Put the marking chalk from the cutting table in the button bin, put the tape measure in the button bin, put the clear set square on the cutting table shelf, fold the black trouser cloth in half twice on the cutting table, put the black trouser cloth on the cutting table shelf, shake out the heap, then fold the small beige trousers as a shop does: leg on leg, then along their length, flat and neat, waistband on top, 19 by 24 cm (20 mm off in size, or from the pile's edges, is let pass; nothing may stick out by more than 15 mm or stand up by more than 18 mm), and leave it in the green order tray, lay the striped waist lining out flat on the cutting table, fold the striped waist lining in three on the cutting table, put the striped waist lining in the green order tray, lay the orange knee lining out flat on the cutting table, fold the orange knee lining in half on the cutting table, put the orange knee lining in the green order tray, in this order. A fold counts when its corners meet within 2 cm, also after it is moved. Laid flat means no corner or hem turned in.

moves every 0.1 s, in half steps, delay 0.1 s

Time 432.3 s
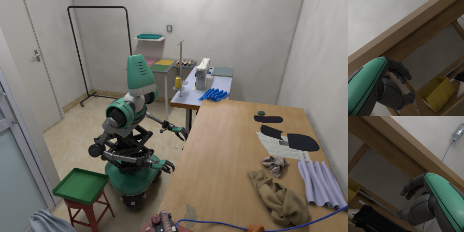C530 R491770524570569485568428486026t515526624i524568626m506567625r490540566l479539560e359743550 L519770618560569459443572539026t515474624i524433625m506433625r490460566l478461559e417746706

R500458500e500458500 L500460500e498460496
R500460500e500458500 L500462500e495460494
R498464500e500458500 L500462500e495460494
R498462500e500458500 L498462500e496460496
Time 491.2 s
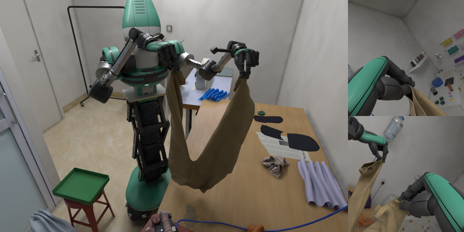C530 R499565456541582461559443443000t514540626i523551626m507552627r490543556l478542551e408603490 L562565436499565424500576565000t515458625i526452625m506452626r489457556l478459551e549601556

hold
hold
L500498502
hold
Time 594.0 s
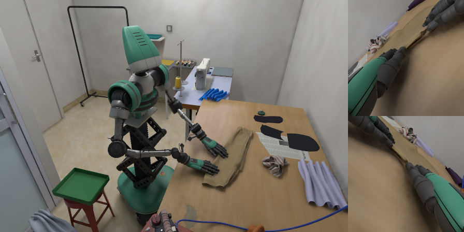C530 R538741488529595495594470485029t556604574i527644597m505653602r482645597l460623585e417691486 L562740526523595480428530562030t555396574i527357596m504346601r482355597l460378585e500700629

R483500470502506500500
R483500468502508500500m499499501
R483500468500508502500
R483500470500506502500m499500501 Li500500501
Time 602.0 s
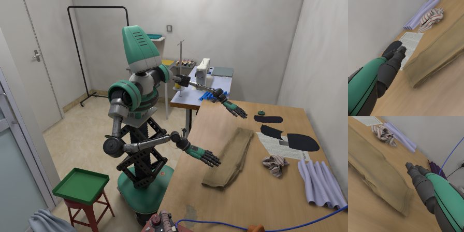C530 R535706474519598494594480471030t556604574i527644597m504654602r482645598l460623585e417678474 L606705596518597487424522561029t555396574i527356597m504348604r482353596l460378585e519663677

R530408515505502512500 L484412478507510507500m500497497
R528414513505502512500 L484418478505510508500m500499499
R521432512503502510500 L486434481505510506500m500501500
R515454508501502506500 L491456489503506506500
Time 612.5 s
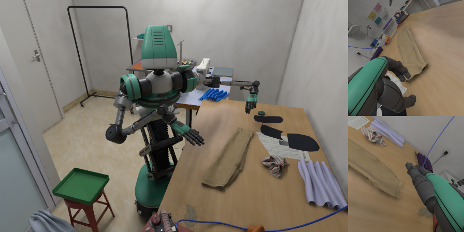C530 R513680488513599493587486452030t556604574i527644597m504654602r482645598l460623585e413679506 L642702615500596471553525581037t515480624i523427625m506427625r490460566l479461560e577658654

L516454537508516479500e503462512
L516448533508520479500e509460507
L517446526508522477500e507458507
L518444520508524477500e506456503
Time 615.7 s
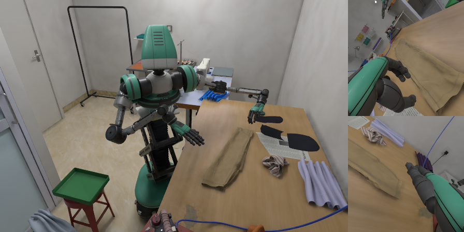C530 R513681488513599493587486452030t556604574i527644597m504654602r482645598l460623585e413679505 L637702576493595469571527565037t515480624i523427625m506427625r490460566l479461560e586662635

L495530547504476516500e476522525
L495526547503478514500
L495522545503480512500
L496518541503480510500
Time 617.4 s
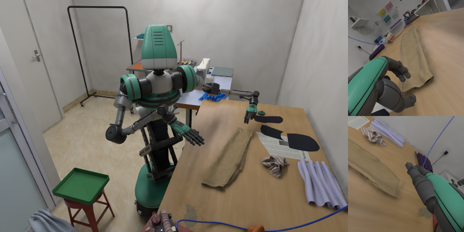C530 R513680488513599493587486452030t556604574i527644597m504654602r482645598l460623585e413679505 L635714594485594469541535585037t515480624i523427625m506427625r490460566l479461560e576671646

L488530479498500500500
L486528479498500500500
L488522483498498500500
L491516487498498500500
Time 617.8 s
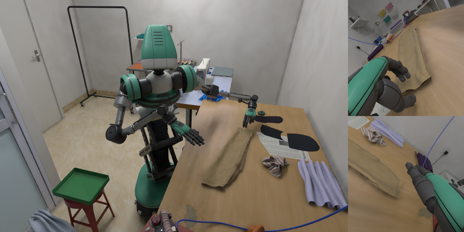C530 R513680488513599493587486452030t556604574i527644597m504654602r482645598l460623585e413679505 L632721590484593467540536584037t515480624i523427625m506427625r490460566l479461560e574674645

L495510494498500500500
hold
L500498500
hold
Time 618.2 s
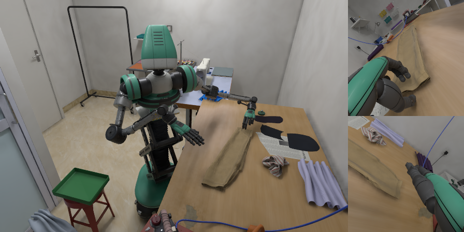C530 R513680488513599493587486452030t556604574i527644597m504654602r482645598l460623585e413679505 L631723589484593467540537584037t515480624i523427625m506427625r490460566l479461560e573676645

hold
L500504500
L500508500
hold
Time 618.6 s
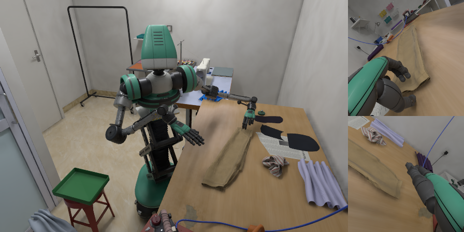C530 R513680488513599493587486452030t556604574i527644597m504654602r482645598l460623585e413679505 L631723589484593467540537584037t515480624i523427625m506427625r490460566l479461560e573676644

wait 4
L500498500
hold
hold
hold
L500500500
L500502500
hold
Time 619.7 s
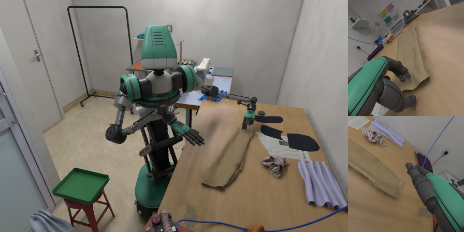C530 R513680488513599493587486452030t556604574i527644597m504654602r482645598l460623585e413679505 L631723589484593467540537584037t515480624i523427625m506427625r490460566l479461560e573676644

hold
hold
L498500498
L498500496
L495498492
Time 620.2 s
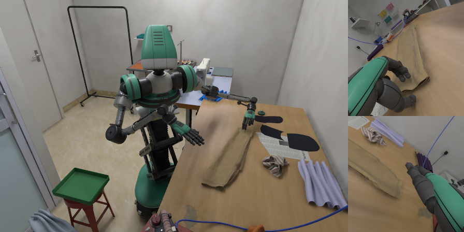C530 R513680488513599493587486452030t556604574i527644597m504654602r482645598l460623585e413679505 L631724589484593466540537584037t515480624i523427625m506427625r490460566l479461560e573676644

L495498490
L495500488
L495500488
L495498488
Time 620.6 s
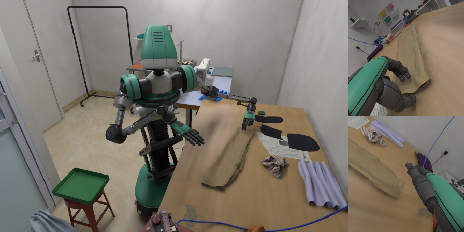C530 R513680488513599493587486452030t556604574i527644597m504654602r482645598l460623585e413679505 L630724586484593467540537584037t515480624i523427625m506427625r490460566l479461560e572677644

L495498490
L495500492
L497500494
hold
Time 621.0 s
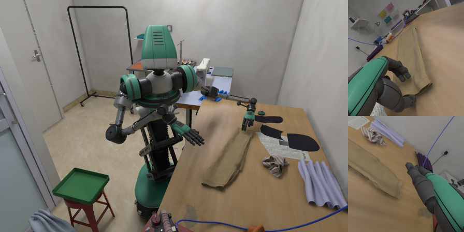C530 R513680488513599493587486452030t556604574i527644597m504654602r482645598l460623585e413679505 L629723585484593467540537584037t515480624i523427625m506427625r490460566l479461560e572678644

hold
hold
L500498502504500498500t500495500i500505500m500505500
L500500502508500497500
L500500504512500495500t500495500
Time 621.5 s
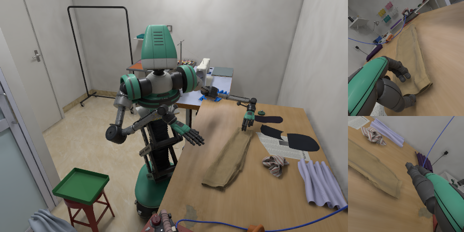C530 R513680488513599493587486452030t556604574i527644597m504654602r482645598l460623585e413679505 L629723584485593467540536584036t515479624i523428625m506428625r490460566l479461560e572678644

L502500504515500492500t500496500l500500499e501486514
L502500504517500492500t501489498i500505499m500505498r500500497l500500498
L502502504517500492500t500499500i500501500m500501500r500501500l500500499
L503502506515500492500r500500501l500500501
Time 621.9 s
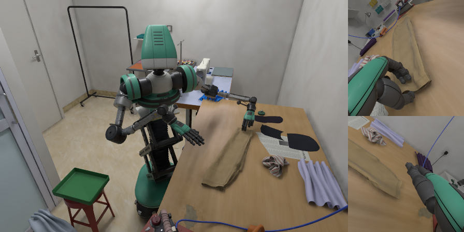C530 R513680488513599493587486452030t556604574i527644597m504654602r482645598l460623585e413679505 L630724586490597479542523588020t516470624i523434625m506434624r490460565l479461559e572675647

L503502506515500492500i500498501m500498501l500500501
L502500504513500493500
L502500502510500495500
L500500502506500497500
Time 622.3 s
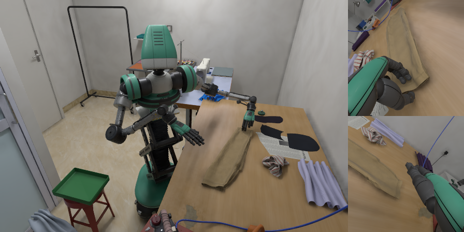C530 R513680488513599493587486452030t556604574i527644597m504654602r482645598l460623585e413679506 L631725587496599489543512590025t515473624i524433626m506433625r490460566l478461560e572673648

hold
L500498500
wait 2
L500502500
hold
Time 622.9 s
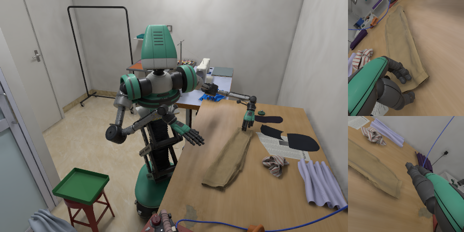C530 R513680488513599493587486452030t556604574i527644597m504654602r482645598l460623585e413679505 L631725587496600491543510590025t515473624i524433626m506433625r490460566l478461560e572673649

hold
hold
L500502500
hold
hold
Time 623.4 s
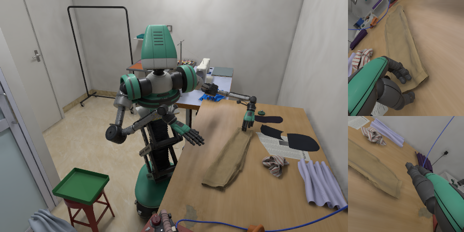C530 R513680488513599493587486452030t556604574i527644597m504654602r482645598l460623585e413679505 L631725587496600491543510590025t515473624i524433626m506433625r490460566l478461560e572673649

hold
L500502500
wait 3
L498502500
hold
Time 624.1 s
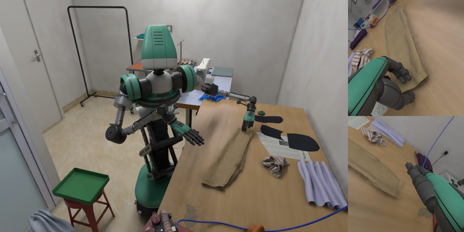C530 R513680488513599493587486452030t556604574i527644597m504654602r482645598l460623585e413679505 L631726587496600491543510590025t515473624i524433626m506433625r490460566l478461560e572673648

L500502500
hold
hold
Li500500499
Lm500499500
L500502502t500501500
L500504502
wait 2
L498504498t500497500i500503500m500504500
L498504496
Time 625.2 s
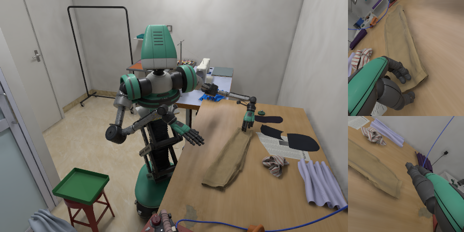C530 R513680488513599493587486452030t556604574i527644597m504654602r482645598l460623585e413679506 L631726587496600491543510590025t515473624i524433625m506432625r490460566l478461560e572673648

L497504494t500496500m500504500
L497504494502500500500t500496500i500503500m500505500
L497504494i500503500
L497504494t500497500m500504500
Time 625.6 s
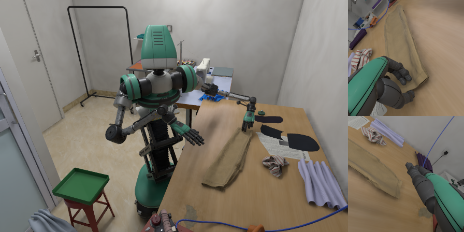C530 R513680488513599493587486452030t556604574i527644597m504654602r482645598l460623585e413679506 L630726586496600491543510590019t515471624i524436625m506436625r490460566l478461560e572673648

L497504494t500496500i500503500m500504500
L497504494i500502501m500504500
L497504494502500500500t500496500i500502501m500504500
L498504496t500495500i500503501m500504501
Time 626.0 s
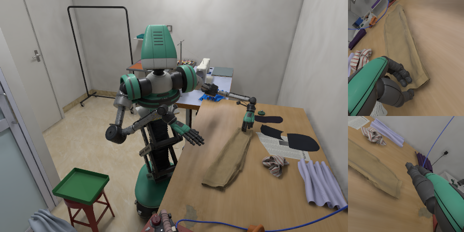C530 R513680488513599493587486452030t556604574i527644597m504654602r482645598l460623585e413679505 L630726585497600492543509590011t515467624i523441625m506442625r490460566l478461560e572673648

L498504498t500494500i500504501m500504501
Lt500493499i500504500m500505500
Lt500497499i500506500m500506500
Li500507499m500502499
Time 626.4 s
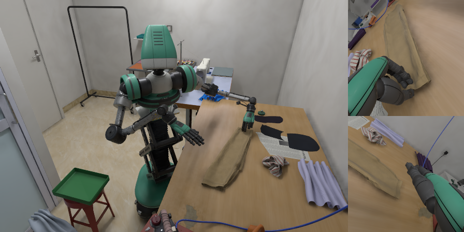C530 R513680488513599493587486452030t556604574i527644597m504654602r482645598l460623585e413679506 L629726584497600492543508590007t515467626i523444626m506445626r490460566l478461560e572673648

Li500507499m500501499
Lt501490497i499504498m500505497r500500499
Lt502479493i497508496m499510496r500500497l501500498
Lt503470488i496512494m498514493
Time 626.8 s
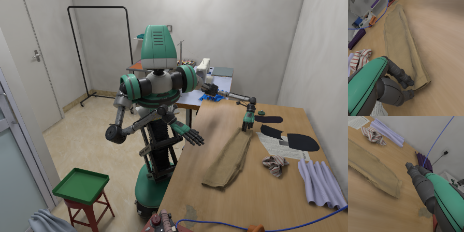C530 R513680488513599493587486452030t556604574i527644597m504654602r482645598l460623585e413679505 L629726584497600492543508590005t515468625i524449626m507446626r490460566l478461560e572673648

Lt503468487i497511494m498516492r500500497l501499497
L500506500r500500497
Lm501510494r500500497l501500497
Lm499511494r500500497l500500498
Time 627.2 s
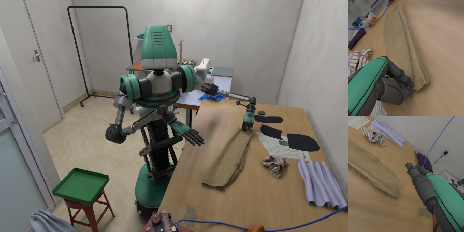C530 R513680488513599493587486452030t556604574i527644597m504654602r482645598l460623585e413679505 L629726584497600492543508590000t515462624i523451625m506451624r490460563l479460557e572673648

Lt503472487i497513494r500500497l500500498
Ll500500498
Lr500499497l500499498
L498502500i494510496l500499498
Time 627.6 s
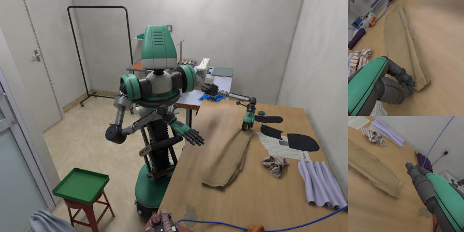C530 R513680488513599493587486452030t556604574i527644597m504654602r482645598l460623585e413679506 L629726584497600492543508590000t516462624i526453624m507451624r490460559l479460554e572673648

L498494498498500500500l500499498
L498486496t503472487r499499499
L498476496496500502500t503471487i494512495m497513494r499499499l500499499
L498470496496500502500
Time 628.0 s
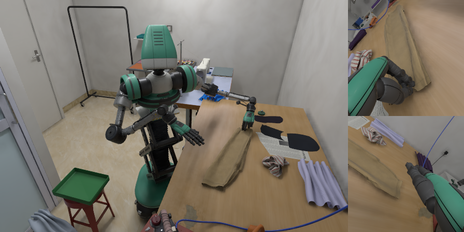C530 R513680488513599493587486452030t556604574i527644597m504654602r482645598l460623585e413679505 L629724584497600492543509590000t516461624i526452625m507451624r490459557l478459552e572673649

L499466494494500503500r500499499
L499472494t503471487m497513493
L500478496r500499499
L498486498498500500500
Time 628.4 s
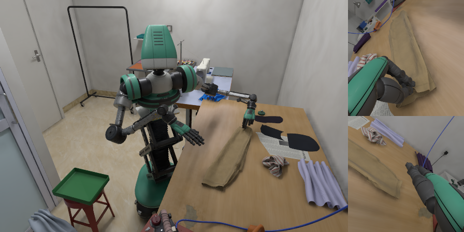C530 R513680488513599493587486452030t556604574i527644597m504654602r482645598l460623585e413679505 L629718583495599489543512589000t516461624i526453625m507451625r490458556l478458551e572673649

hold
hold
hold
L500504502e502492504
L502508502502500500500e502492504
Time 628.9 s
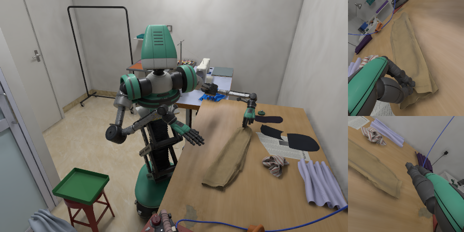C530 R513680488513599493587486452030t556604574i527644597m504654602r482645598l460623585e413679505 L628716583495599488543513589000t516461624i526453625m507451625r490457556l478458551e572673649

L502514504506500499500
L501520506506500497500
L503520508506500497500
L501520508506500497500
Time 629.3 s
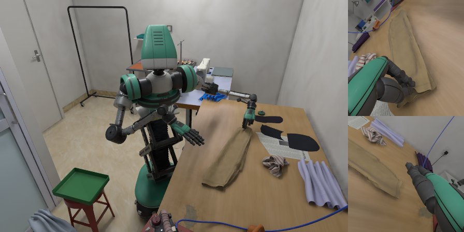C530 R513680488513599493587486452030t556604574i527644597m504654602r482645598l460623585e413679505 L629719583496599491543510590000t516461624i526453625m507451625r490457556l478458551e573672649

L500514504504500498500
L500512502504500498500
hold
hold
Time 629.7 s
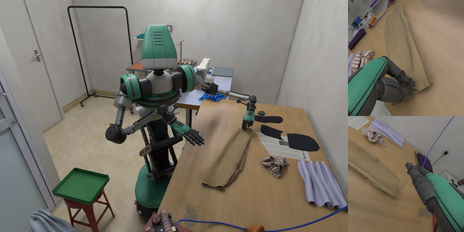C530 R513680488513599493587486452030t556604574i527644597m504654602r482645598l460623585e413679505 L629723585497600493543507590000t516461624i526453625m507451625r490457556l478458551e573672649

hold
L500494500
L500490500t502477490i494508497m498508495r500500501l500500501
L498490498502500498500t500496497i497493501m499494499r500501504
L497492494504500498500t500514500i499481501m500484500r500502508l501503505
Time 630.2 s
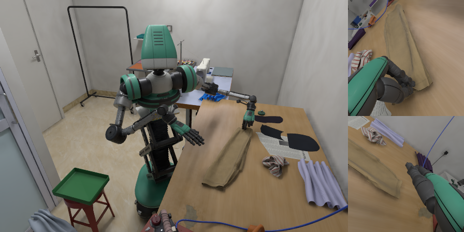C530 R513680488513599493587486452030t556604574i527644597m504654602r482645598l460623585e413679505 L629722585498600494543506590000t515460624i526452625m506451625r490457556l478458551e573671649

L497492492t500520501i500479501m501478501r500501506l501502505
L497490492504500500500t500521501i499482500m501479501
L495492494504500498500t500510500i499490499m500489500r500500502l500500502
L495492494504500498500i500496499m500497500r500500502l500500502
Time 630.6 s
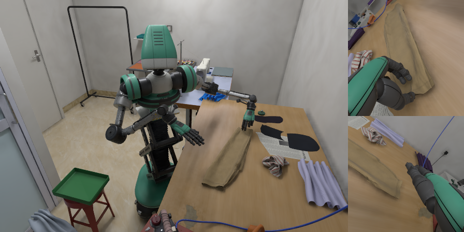C530 R513680488513599493587486452030t556604574i527644597m504654602r482645598l460623585e413679505 L629721584499600496543504590025t515473624i524434626m506433625r490459563l479460556e573671650

L497492494504500498500
L497492492504500500500t500499500r500500502l500500502
L495496492504500500500r500501501
L495500490r500501501
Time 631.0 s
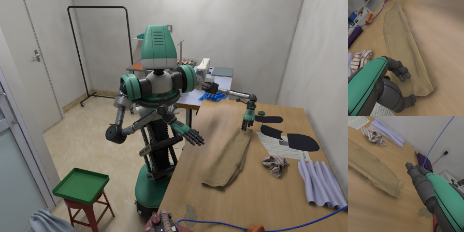C530 R513680488513599493587486452030t556604574i527644597m504654602r482645598l460623585e413679505 L628719582500600500543500590037t515480624i524427625m506427625r490459565l478460558e574670650

L495504490
L497504490
L497504490
L497504490
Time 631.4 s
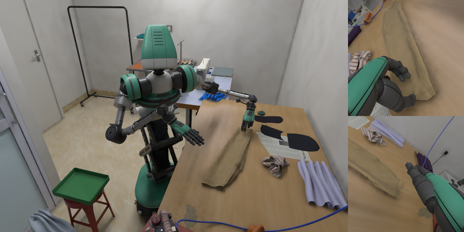C530 R513680488513599493587486452030t556604574i527644597m504654602r482645598l460623585e413679505 L627719580501600501543499590036t515479624i524427625m506427625r490460566l478461559e574670650

L497506492
L498508496
L498510500
L500512500
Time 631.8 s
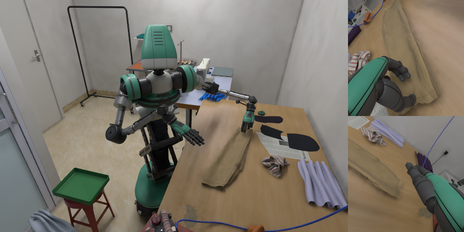C530 R513680488513599493587486452030t556604574i527644597m504654602r482645598l460623585e413679505 L627721579501600501543499590036t515479624i524427625m506427625r490460566l478461559e574670649

L500512500
L500510500
L500506500
hold
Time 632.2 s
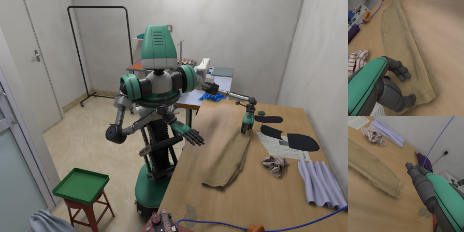C530 R513680488513599493587486452030t556604574i527644597m504654602r482645598l460623585e413679505 L627723579501600501543499590036t515479624i524427625m506427625r490460566l478460559e574671649

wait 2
L500502502
L500504504
L500502504
hold
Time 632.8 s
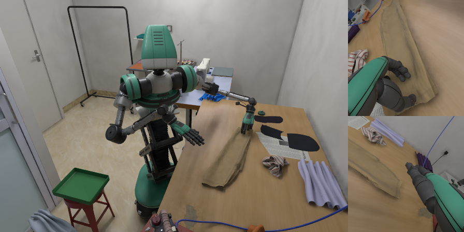C530 R513680488513599493587486452030t556604574i527644597m504654602r482645598l460623585e413679505 L627724579501600501543499590036t515479624i524427625m506427625r490460566l478460559e574671648

hold
hold
L500502500
L500504500
hold
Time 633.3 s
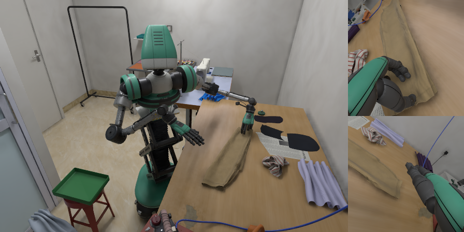C530 R513680488513599493587486452030t556604574i527644597m504654602r482645598l460623585e413679505 L627725579501600501543499590036t515479624i524427625m506427625r490460566l478460559e574671649

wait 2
L500502500
hold
L500502502
hold
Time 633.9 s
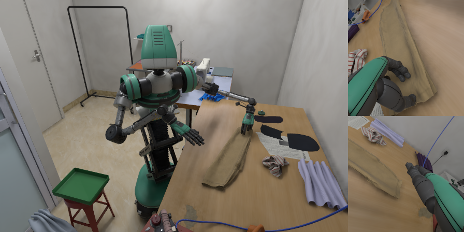C530 R513680488513599493587486452030t556604574i527644597m504654602r482645598l460623585e413679505 L627725579501600501543499590036t515479624i524427625m506427625r490460566l478460559e574672648

hold
L500500500
hold
L500502500m500501500
L500504500
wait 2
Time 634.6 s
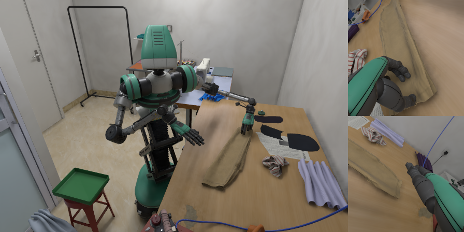C530 R513680488513599493587486452030t556604574i527644597m504654602r482645598l460623585e413679505 L627725579501600501543499590036t515479624i524427625m506427625r490460566l478461559e573672648

L500504500
L500506500
Lm501500500
hold
L500506502500500500500t499501500
hold
Lt499501501
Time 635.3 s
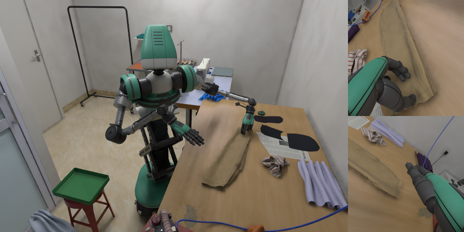C530 R513680488513599493587486452030t556604574i527644597m504654602r482645598l460623585e413679506 L627726579501600500543500590036t515479624i524428625m507428625r490460566l478461559e573672648

L500508502
L500510502t499500501m499500501
Li499500500
hold
L500512502i499500501
Lt499501500
Lt500495499i500502500m500503500
L500512500t500493500i501506500m500505500
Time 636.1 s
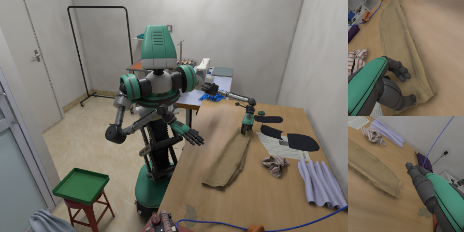C530 R513680488513599493587486452030t556604574i527644597m504654602r482645598l460623585e413679506 L627726579501600500543500590036t515479625i523428626m506428625r490460566l478460559e573672648

L500512496m500505500
L500512496t500494500i500506500m500505500
L498512496t500493499i500507499m500505500
L498512496t500492499i500507500m500505500
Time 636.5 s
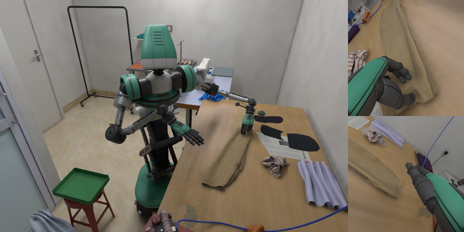C530 R513680488513599493587486452030t556604574i527644597m504654602r482645598l460623585e413679506 L626725578501600500543500590027t515475625i524433626m506432625r490460566l478460559e574672648

L498512496i500506500m500505500
L498512496t501494500i499506500m500505500
L498512496t501494500i499507500m500505500
L498512496t501498499i500507499m500505500
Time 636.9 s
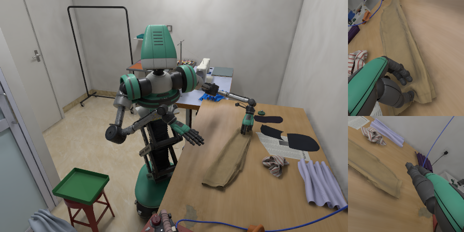C530 R513680488513599493587486452030t556604574i527644597m504654602r482645598l460623585e413679505 L626725577501600500543500590018t514471625i524438626m506437625r490460566l478461559e574672648

L498512496i500508499m500505500
L498512496i500503499m500506500
L498512496m500506499
L498512498t501496500m500506500
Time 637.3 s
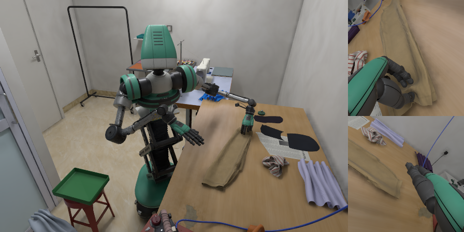C530 R513680488513599493587486452030t556604574i527644597m504654602r482645598l460623585e413679505 L625726576501600500543500590015t514473625i524444626m506443626r490460566l478460559e574672647

Lm500506500
hold
Lt502482495i499506498m499506496r500500499
Lt504468489i497513495m499512493r500500497l501500498
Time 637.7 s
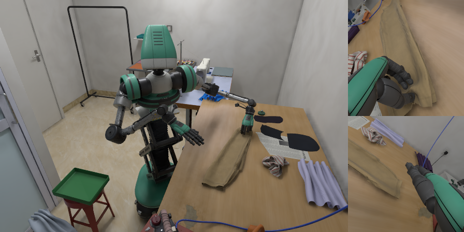C530 R513680488513599493587486452030t556604574i527644597m504654602r482645598l460623585e413679506 L625725575501600500543499590013t514475626i524445625m506447626r490460566l478460559e574672647

Lt505460483i496517493m498516490
Lr500500497l501499497
Lr500500497
Lt505466484i496514494m497516491l501500498
